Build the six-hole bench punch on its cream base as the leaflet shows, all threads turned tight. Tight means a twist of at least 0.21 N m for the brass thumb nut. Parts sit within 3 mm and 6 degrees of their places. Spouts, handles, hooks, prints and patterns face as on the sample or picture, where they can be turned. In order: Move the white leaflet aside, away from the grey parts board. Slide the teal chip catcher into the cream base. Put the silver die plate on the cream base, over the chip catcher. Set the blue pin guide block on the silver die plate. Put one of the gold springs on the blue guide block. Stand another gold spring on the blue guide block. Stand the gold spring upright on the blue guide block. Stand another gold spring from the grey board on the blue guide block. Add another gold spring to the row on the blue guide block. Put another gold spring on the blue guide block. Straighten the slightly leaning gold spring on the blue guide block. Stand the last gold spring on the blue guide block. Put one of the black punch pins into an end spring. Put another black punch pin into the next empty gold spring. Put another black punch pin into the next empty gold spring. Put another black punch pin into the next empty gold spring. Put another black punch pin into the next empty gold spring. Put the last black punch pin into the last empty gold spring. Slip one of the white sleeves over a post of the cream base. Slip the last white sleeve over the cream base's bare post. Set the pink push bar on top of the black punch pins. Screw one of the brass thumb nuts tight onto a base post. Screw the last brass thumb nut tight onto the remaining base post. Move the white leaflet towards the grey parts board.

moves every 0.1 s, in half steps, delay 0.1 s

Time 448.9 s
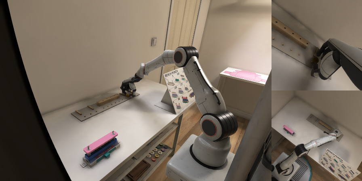C524 R492647550500600500423500564020t524537654i524596656m509562605r486557594l469556585e565539451

hold
R501498498
hold
Rt500503500i500498500
Rt500505500i500495500
hold
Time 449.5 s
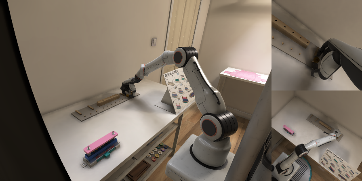C524 R492649550500600500423500564018t524539654i524595656m509562605r486557594l469556585e565539451

Rt501503500i501495500
Ri501495500
Rt500501500i500495500
Rt500502500i500499500
Rt500500499i500499499r500500499l501500499
Rt501503498i501496498m500500497r500500496l501500497
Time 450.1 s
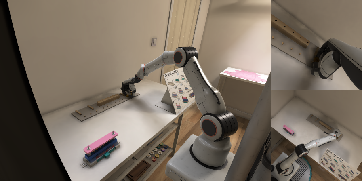C524 R492649550500600500423500564011t524543655i525589657m509562605r486557594l469556585e565539451

Rt501505498i501493497m500500495l501500496
Rr500500496
Rt500507498i501493497m500500495r500500496l501501496
Ri501493498m500500496r500500496
Rm500500496r500500496l501501497
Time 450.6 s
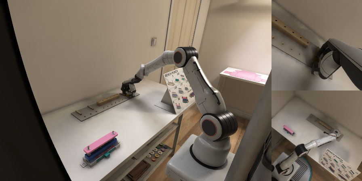C524 R492649550500600500423500564010t525544654i525587656m509562599r486557588l470557580e565539451

Rt501507498m500500496r500501496l500501497
R501496498m500500496r499501496l500501497
R501488498m500500496r499501496l500501497
R500476497i501493497m500501496r499501497l500501497
R499460489
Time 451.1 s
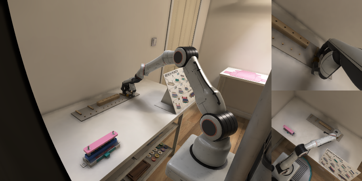C524 R492647550500600500423500564010t525544654i525587657m509562592r486558582l470558575e565539451

R496448476m500502498r500502498l500501498
R490448449
R484454424
R482458407m500500499r499502499
R480458400
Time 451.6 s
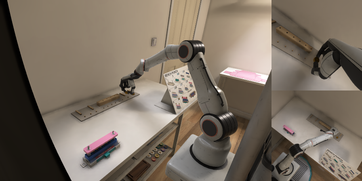C524 R490637540499600500423499564011t525544654i525587656m509564590r486559580l469560572e567530441

R479462397
R478464396
R478468399
R479470397
R479472397
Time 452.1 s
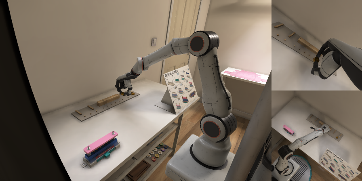C524 R483626510500600501424499564011t525544654i525587656m509564589r485561580l469560572e571518422

R478474396
R478476396
R479478394
R479482394
R477484393
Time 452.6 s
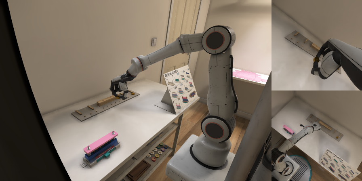C524 R477620482500600501424499564011t525544654i525587656m509564589r485561580l469560572e579512407

R478488396
R477490393
R477492390
R477494393
R477498393497500500500
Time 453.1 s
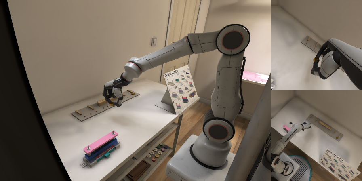C524 R471617453500600501424499565011t525544654i525587656m509564589r485561580l469560572e585510397

R477502393
R479504394
R477508393
R477510393
R479512394
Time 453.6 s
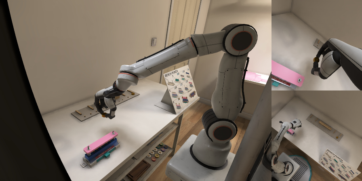C524 R466618427499600501424499565011t525544654i525587656m509564589r485561580l469560572e587510394

R479514394
R478516396
R480518403
R482518407
R484516421
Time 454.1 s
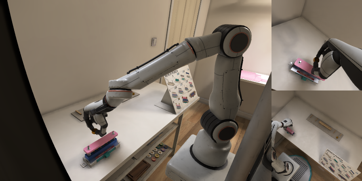C524 R459623396499600501424499565011t525544654i525587656m509564589r485561580l469560572e580511390

R487514436
R493508457
R497504472
hold
R500500497
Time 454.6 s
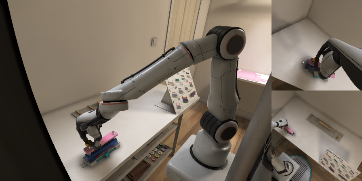C524 R456626382500600501424499565011t525544654i525587656m509564589r485561580l469560572e573512387

hold
hold
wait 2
R503498502
R503498505
hold
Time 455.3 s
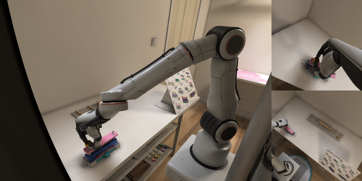C524 R456626382500600500424500565011t525544654i525587656m509564589r485561580l469560572e573512387

hold
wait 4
R501504498
R501508498
R501510498
R503508500
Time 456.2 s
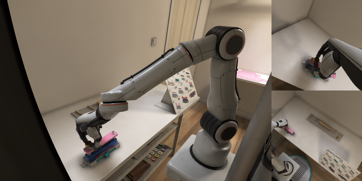C524 R456627382500600500424500565011t525544654i525587656m509564589r485561580l469560572e573512387

R503508500
R502506501
R502504501
hold
hold
